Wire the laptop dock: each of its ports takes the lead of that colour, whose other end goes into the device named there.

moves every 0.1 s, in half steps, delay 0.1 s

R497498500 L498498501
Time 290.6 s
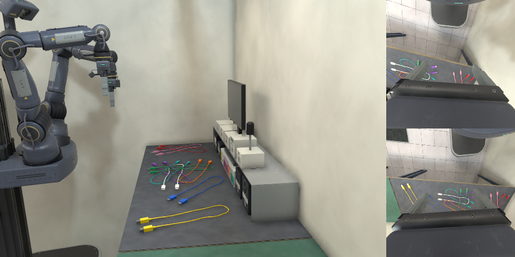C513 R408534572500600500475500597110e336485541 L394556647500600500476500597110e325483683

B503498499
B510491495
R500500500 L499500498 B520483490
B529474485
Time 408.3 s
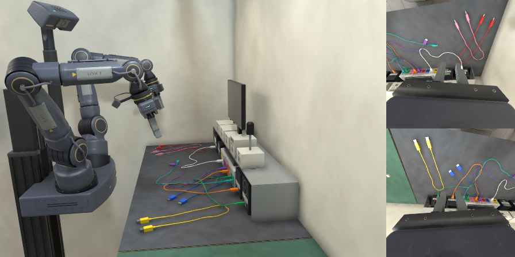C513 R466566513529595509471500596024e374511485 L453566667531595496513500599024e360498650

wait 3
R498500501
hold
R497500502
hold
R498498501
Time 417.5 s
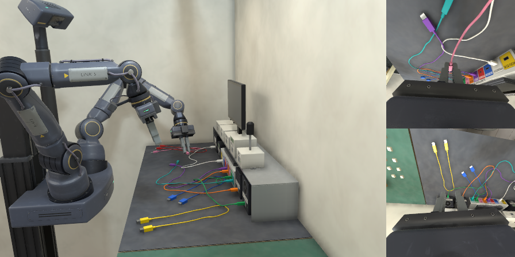C513 R468566494529595509471500596024e375510466 L487613615521586453591500542009e410523662

L544494442500442500500
L543496440500442500500
L545498439500442500500
L545498439499444498500
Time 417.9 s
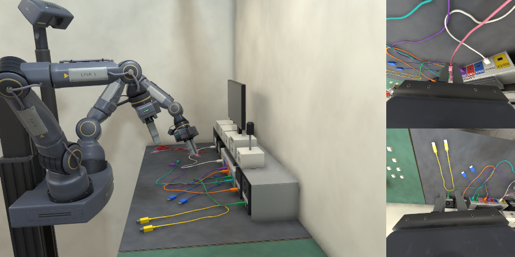C513 R468566494529595509471500596024e375510466 L497612603539586466566500575009e414516648

L547498438499444498500
L548502437500444500500
L549506434502444499500
L550514433502446499500
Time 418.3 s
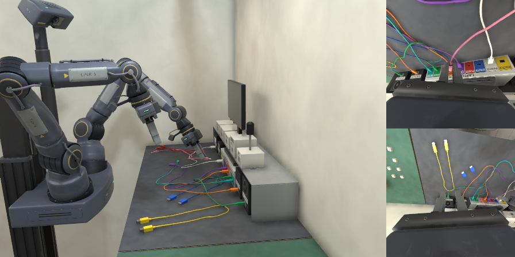C513 R468566494529595509471500596024e375510466 L507613590549586483532501595009e421512623

L550520433500450497500
L546532443500458497500
L540542452499466498500
L528546470499482498500
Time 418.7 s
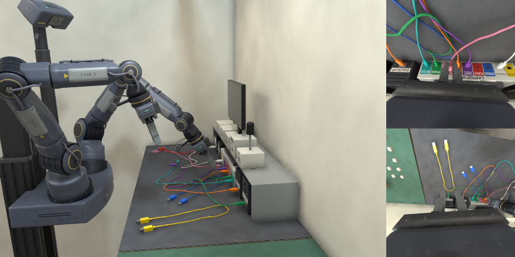C513 R468566493529595509471500596024e375510466 L518618577553585501499499600009e425519591

L518544487500494500500
L509528499
L504508499
L500498500
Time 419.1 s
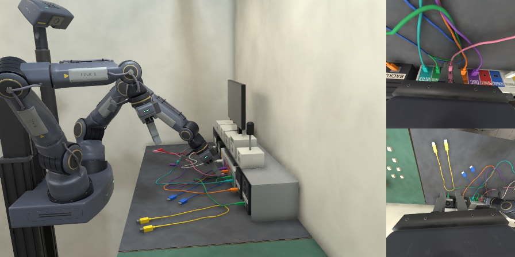C513 R468566494529595509471500596024e375511466 L521626574552585504493499600009e430527582

L500498500
hold
L500498503
hold
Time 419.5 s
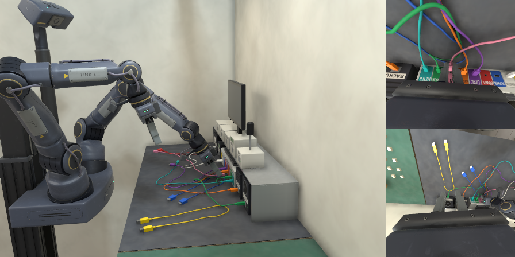C513 R468566493529595509471500596024e375511465 L522626574552585504493500600009e430527583

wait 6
L500498503
hold
hold
hold
L501500504500498500500
L507500507
L512500506
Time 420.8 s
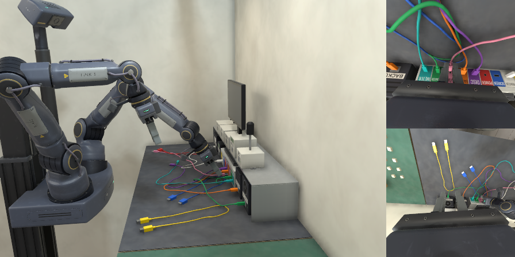C513 R468566493529595509471500596024e375511466 L522626574552585504493499600009e431527583

L512500504498500501500
L512500504
L512498504
L517498503
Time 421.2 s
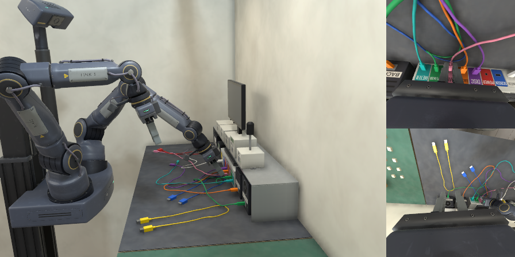C513 R468566493529595509471500596024e375511466 L525626575552586504493500600009e433529584

L520498503
L520500503
L522500504
L521500505
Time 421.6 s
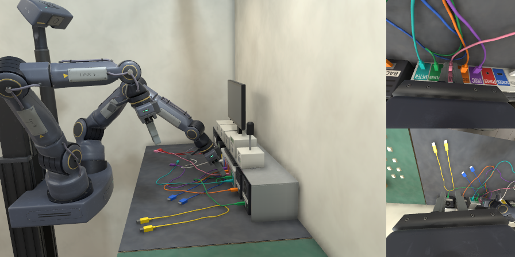C513 R467566493529595509471500596024e375510466 L526626575551586504493500600009e434531585

hold
hold
L522500504
L528500505
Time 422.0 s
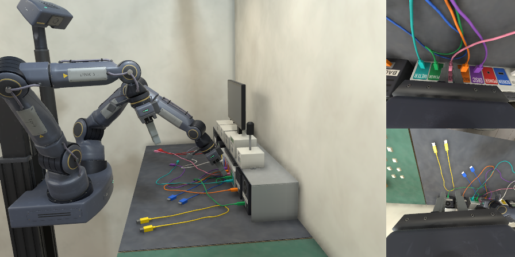C513 R467566493530595509471500596024e375510466 L528626575550586504492500600009e435531585

L531500505
hold
hold
L512500504
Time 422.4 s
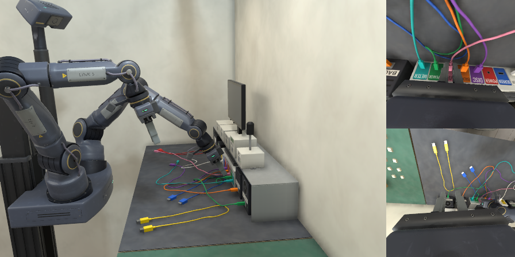C513 R467566493530595509471500596024e375510466 L528626575548587504493500600009e436532586

L497500502
L494500502
hold
hold
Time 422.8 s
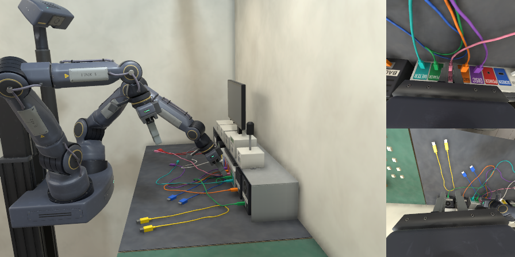C513 R468566493529595509471500596024e376510466 L528626575552586504493500600009e434530585

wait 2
L495498503500500500510
L494498502500500500509
hold
L494498502
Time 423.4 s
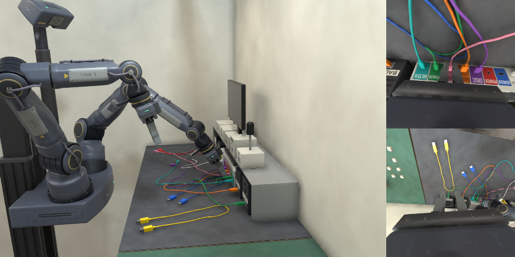C513 R468566493529595509471500596024e375511465 L528626575552586504493500600009e434530585

hold
hold
R498502514500498500500 L493488505
R498510536500494500500 L481468508
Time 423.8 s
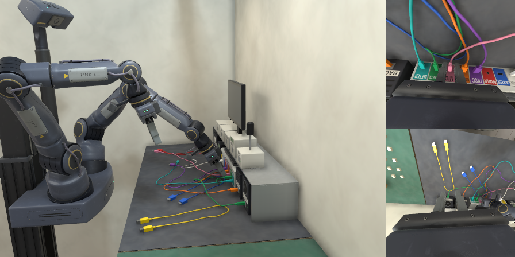C513 R468566493529595509471500596024e375511466 L527626575552586504493500600018e434530585

R501520563500490497500 L467446519
R502528587500486497500 L449432536501502502500
R503530601502480496500 L439428548501504504500
R502532604502478496500 L436434558499504506500
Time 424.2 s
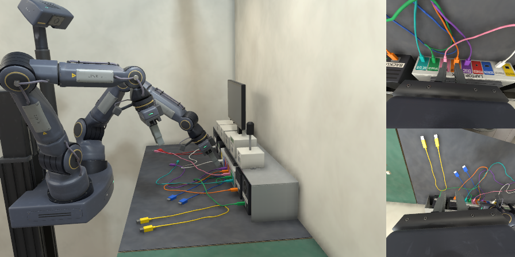C513 R468571508530595512463500593024e378507470 L519614580551586504494500600018e427521588

R502532604502478496500 L433440562499504506500
R503534605502476496500 L430442567500506507500
R502534606504474495500 L429444570500506510500
R502532604504472495500 L430446571500506510500
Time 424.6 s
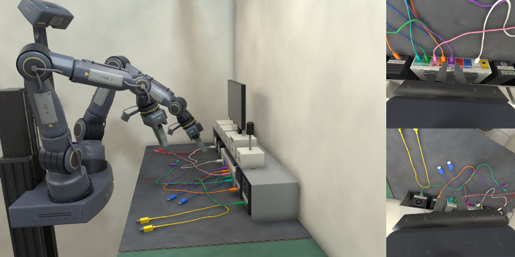C513 R470578529529594518448500586024e383500485 L505602593548588501498500600018e415508602

R502532604504472495500e526484589 L432448570500506507500
R502532604504472495500 L432450570500508507500
R502532604504470495500 L432452573500508510500
R502532604505470497500 L432452573500506510500
